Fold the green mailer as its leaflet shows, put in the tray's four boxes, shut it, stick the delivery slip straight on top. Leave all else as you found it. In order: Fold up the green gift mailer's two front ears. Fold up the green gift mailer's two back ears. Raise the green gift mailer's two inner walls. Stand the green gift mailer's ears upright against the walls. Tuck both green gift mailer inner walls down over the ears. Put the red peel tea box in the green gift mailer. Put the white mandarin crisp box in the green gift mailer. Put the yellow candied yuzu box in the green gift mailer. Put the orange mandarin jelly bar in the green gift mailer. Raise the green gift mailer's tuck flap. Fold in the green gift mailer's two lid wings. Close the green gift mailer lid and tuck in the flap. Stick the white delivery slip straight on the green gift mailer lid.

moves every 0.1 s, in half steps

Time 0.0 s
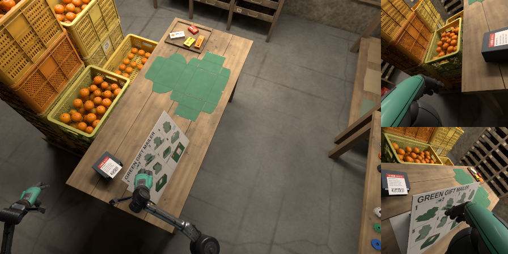C562 R450779322500600500486500599096t515488623i521606624m504606625r487607622l472604602e519773261 L332801311500600500514500401096t515512623i521394624m504394625r488393622l472396602e311803223

hold
R501492498 L500492500
R501474498e487498501 L501474498e501478498
R501456498502500501500e478490499 L501456498502500501500e502458495
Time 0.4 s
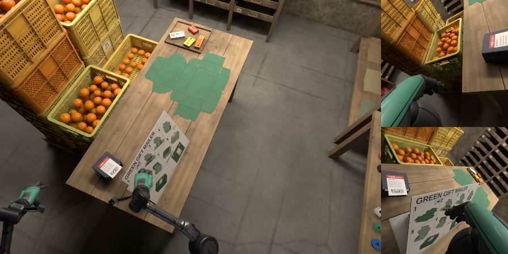C562 R450775322499600500486500599096t515488623i521606624m504606625r487607622l472604602e518773261 L332797311500600500514500401096t515512623i521394624m504394625r488393622l472396602e311802224

R499446497e477478496 L499444497e505446494
R500450496e478476499 L500452496e506450496
R500456500e478476499 L500458500e506454496
R500472504e483482494 L501472503498500499500e506460492
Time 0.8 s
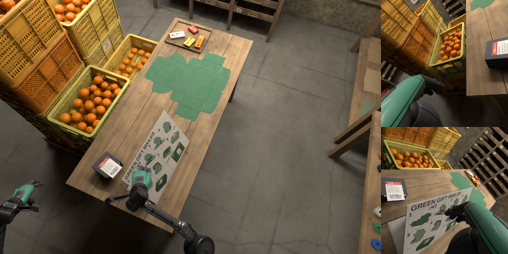C562 R450765321499600500486500599096t515488623i521606624m504606625r487607622l472604602e513768260 L332787311500600500514500401096t515512623i521394624m504394625r488393622l472396602e312791223

R500490504498500499500e485492493 Le507472490
Re491502496 L499500502
hold
hold
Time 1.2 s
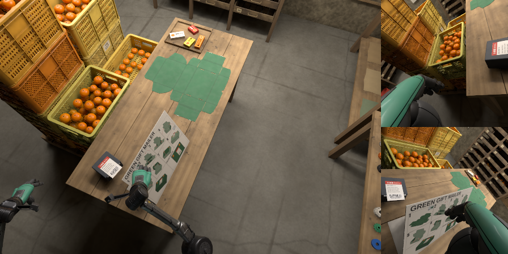C562 R450765321499600499486501599096t515488623i521606624m504606625r487607622l472604602e511768259 L332787311500600500514500401096t515512623i521394624m504394625r488393622l472396602e313787221

hold
hold
B498498503
B493493508
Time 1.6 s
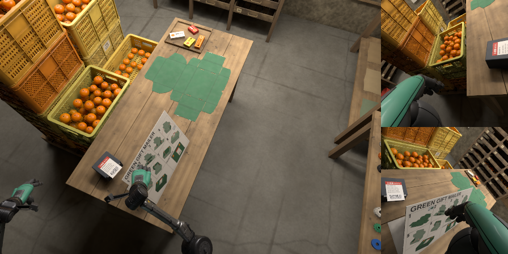C562 R450765322500600499485501599096t515488623i521606624m504606625r487607622l472604602e512768260 L332787310500600500514500401096t515512623i521394624m504394625r488393622l472396602e313787221

B487486515
B481479521
B476473528
B472468533
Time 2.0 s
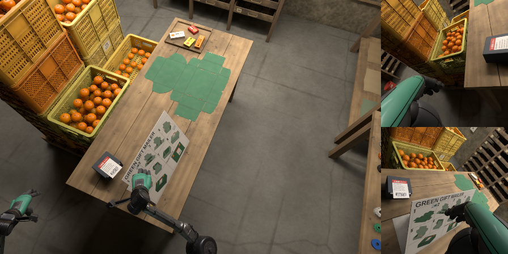C562 R451765316500600499479500598096t515488623i521606624m504606625r487607622l472604602e516768259 L334787297500600500521500402096t515512623i521394624m504394625r488393622l472396602e321787209

B469465537
B466462539
B465461541
B465460542
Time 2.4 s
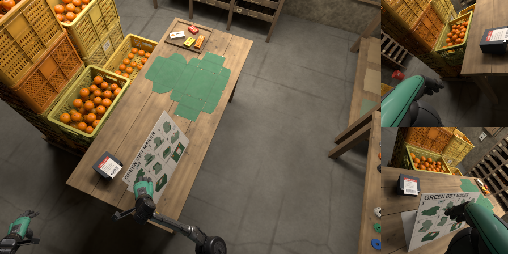C562 R455765308500600499467500595096t515488623i521606624m504606625r487607622l472604602e525768259 L340786275500600500532500405096t515512623i521394624m504394625r488393622l472396602e337787187

B465460542
B466462540
B469465537
B473469533
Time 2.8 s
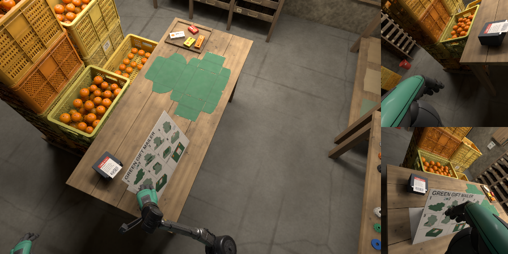C562 R459765300499600500457500590096t515488623i521606624m504606625r487607622l472604602e534768259 L349786254500600500543500410096t515512623i521394624m504394625r488393622l472396602e356787166

B477474528
B482480521
B487486515
B493492508
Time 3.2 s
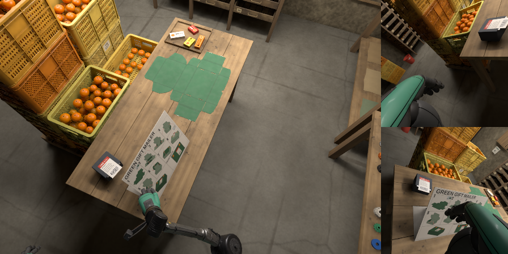C562 R461765297499600499452500588096t515488623i521606624m504606625r487607622l472604602e539768261 L354786245500600500548500412096t515512623i521394624m504394625r488393622l472396602e367787155

B497497503
B499497502
B498494506
L503498499 B497490509
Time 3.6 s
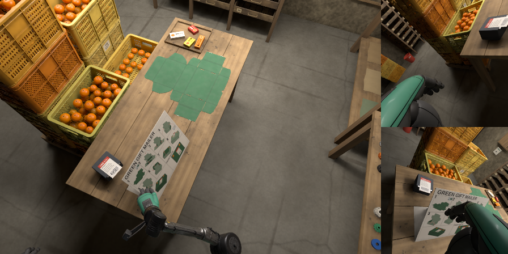C562 R460765297500600499451501587096t515488623i521606624m504606625r487607622l472604602e540768261 L354787243500600500549500413096t515512623i521394624m504394625r488393622l472396602e369787154

B496487512
B495483515
B494479518
B493476521
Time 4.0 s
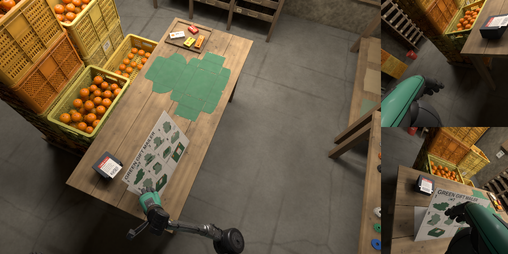C562 R462765298500600499447500585096t515488623i521606624m504606625r487607622l472604602e543768265 L359786239500600500553500415096t515512623i521394624m504394625r488393622l472396602e377787151

B492473523
B491470526
B491467529
B490465532
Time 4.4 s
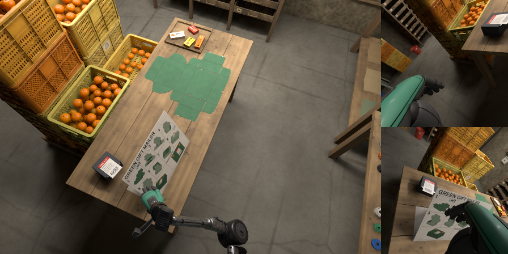C562 R464765299500600499440500580096t515488623i521606624m504606625r487607622l472604602e547768273 L366786233500600500560500420096t515512623i521394624m504394625r488393622l472396602e390787146

B489462534
B488459536
B488456538
B488454540
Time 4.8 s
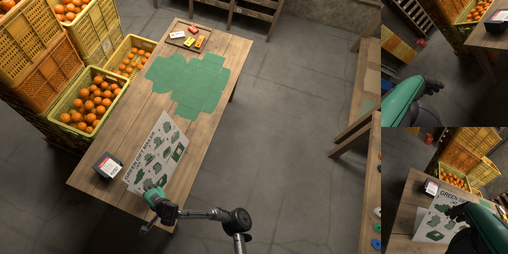C562 R467765301500600499433500574096t515488623i521606624m504606625r487607622l472604602e552768284 L375786226500600500567500426096t515512623i521394624m504394625r488393622l472396602e410787141

B487452542
B486450544
B486448546
B486446547
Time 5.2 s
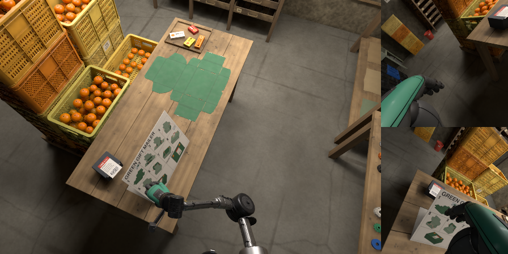C562 R470765305500600499423500563096t515488623i521606624m504606625r487607622l472604602e556768299 L390786217500600500577500436096t515512623i521394624m504394625r488393622l472396602e434787138

B485445548
B485444548
B485444549
B485443550
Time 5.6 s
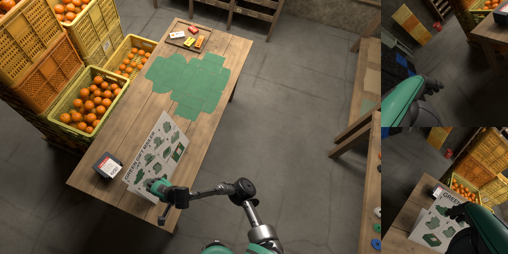C562 R473765309500600499414500552096t515488623i521606624m504606625r487607622l472604602e559768315 L407786210500600500586500448096t515512623i521394624m504394625r488393622l472396602e460787139

B485442551
B485441551
B485441551
B484442551
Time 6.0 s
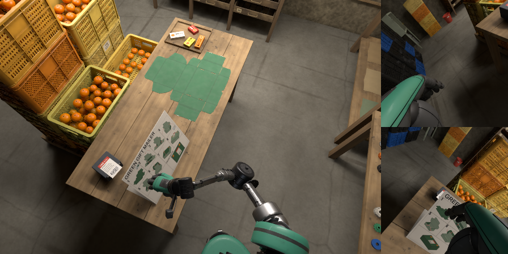C562 R475765314500600499408500538096t515488623i521606624m504606625r487607622l472604602e559768333 L424786206500600500592500462096t515512623i521394624m504394625r488393622l472396602e488787144

B484442551
B485443550
B485443550
B485445549
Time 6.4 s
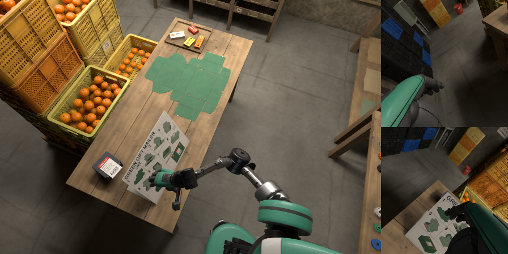C562 R476765318500600499403500524096t515488623i521606624m504606625r487607622l472604602e557768350 L442786205500600500597500476096t515512623i521394624m504394625r488393622l472396602e515787152

B486446548
B486447546
B486448545
B486450543
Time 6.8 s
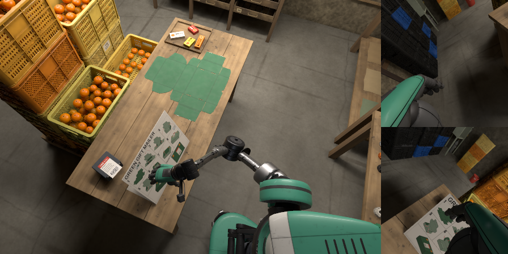C562 R477765323500600499401500511096t515488623i521606624m504606625r487607622l472604602e553768365 L459786206500600500599500489096t515512623i521394624m504394625r488393622l472396602e538787164

B487453542
B488455540
B488457538
B489459535
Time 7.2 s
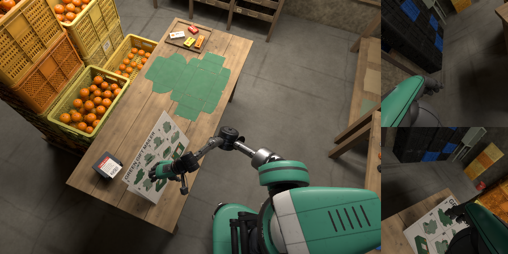C562 R477765327500600499400500499096t515488623i521606624m504606625r487607622l472604602e547768378 L472786208500600500600500501096t515512623i521394624m504394625r488393622l472396602e557787176

B489462533
B490465531
B491468529
B492471526
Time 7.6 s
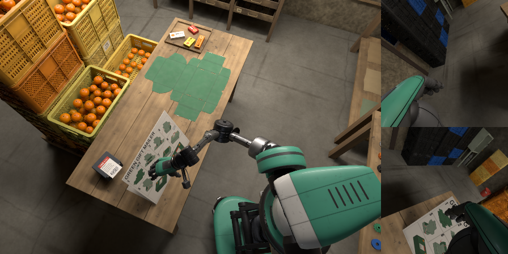C562 R477765330500600499400500490096t515488623i521606624m504606625r487607622l472604602e542768387 L483786211500600500600500510096t515512623i521394624m504394625r488393622l472396602e570787187

B492474523
B493477520
B494480517
B495484514
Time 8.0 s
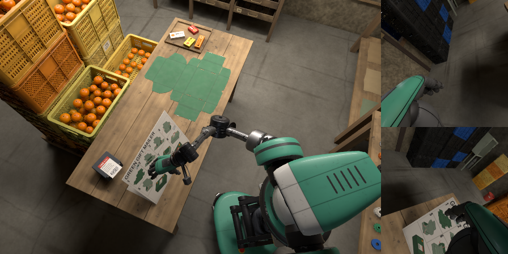C562 R477765332500600499401500485096t515488623i521606624m504606625r487607622l472604602e538768393 L489786214500600500599500515096t515512623i521394624m504394625r488393622l472396602e578787195

B496487511
B497491508
B498494505
hold
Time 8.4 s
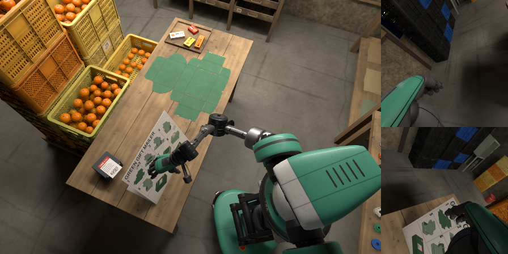C562 R477765333500600499402500482096t515488623i521606624m504606625r487607622l472604602e536768396 L492786215500600500598500517096t515512623i521394624m504394625r488393622l472396602e582787199

B500498500
B499495498
B498490497
B497485495
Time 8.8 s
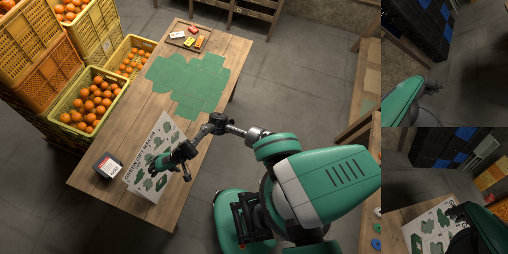C562 R477765336500600500401500483096t515488623i521606624m504606625r487607622l472604602e537768398 L491787218500600500599500517096t515512623i521394624m504394625r488393622l472396602e581787201

B496481494
B495477493
B494474492
B494470490
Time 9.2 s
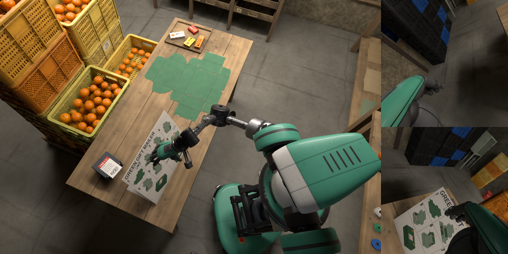C562 R478765349500600500401500485096t515488623i521606624m504606625r487607622l472604602e539768409 L490786231500600500599500515096t515512623i521394624m504394625r488393622l472396602e579787211

B493467489
B492463488
B491459487
B491456486
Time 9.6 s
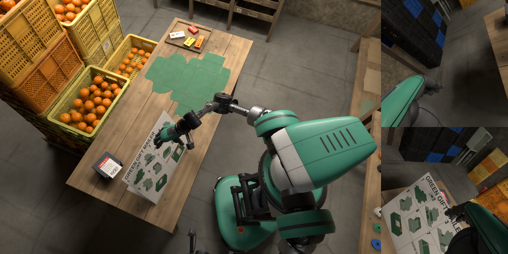C562 R480765371500600500401500489096t515488623i521606624m504606625r487607622l472604602e543768427 L488786252500600500599500511096t515512623i521394624m504394625r488393622l472396602e577787228

B490454486
B489451485
B488449483
B488447482
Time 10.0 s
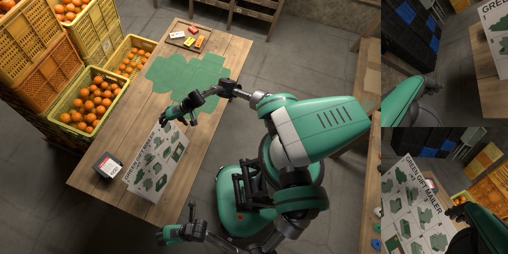C562 R485765398500600499400500494096t515488623i521606624m504606625r487607622l472604602e550768451 L486786280500600500600500506096t515512623i521394624m504394625r488393622l472396602e574787251

B488445482
B488443482
B487442482
B486441481
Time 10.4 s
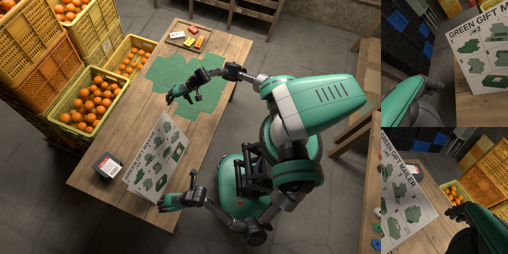C562 R491765430500600499400500499096t515488623i521606624m504606625r487607622l472604602e559768479 L486786311500600500600500501096t515512623i521394624m504394625r488393622l472396602e573787277

B486440481
B487440481
B487440481
B486440480
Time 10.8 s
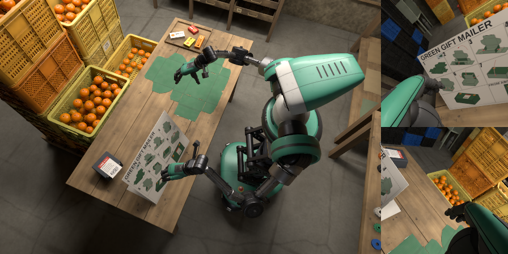C562 R500765463500600499400500505096t515488623i521606624m504606625r487607622l472604602e571768508 L488786344500600500600500495096t515512623i521394624m504394625r488393622l472396602e573787306

B486440480
B487441481
B487442482
B488444482
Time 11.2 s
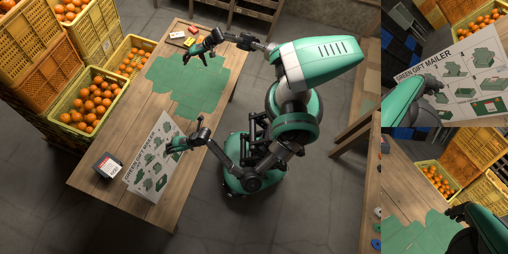C562 R510765494500600499401500510096t515488623i521606624m504606625r487607622l472604602e584768535 L493786377500600500599500490096t515512623i521394624m504394625r488393622l472396602e574787334

B488446482
B488448483
B489449484
B490452485
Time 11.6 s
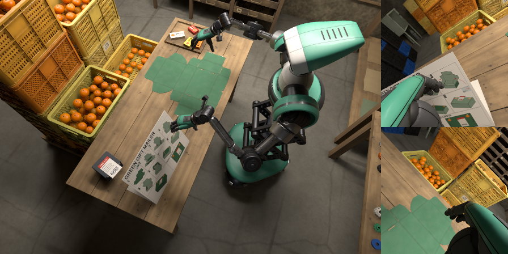C562 R521765521500600499401500515096t515488623i521606624m504606625r487607622l472604602e596768559 L497786405500600500599500485096t515512623i521394624m504394625r488393622l472396602e577787358

B490454485
B490457486
B491461487
B492465489
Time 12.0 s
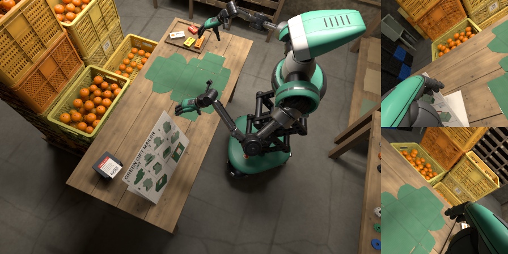C562 R531765543500600499402500519096t515488623i521606624m504606625r487607622l472604602e608768578 L502786428500600500598500481096t515512623i521394624m504394625r488393622l472396602e580787378

B493468490
B494471491
B495475492
B496479493
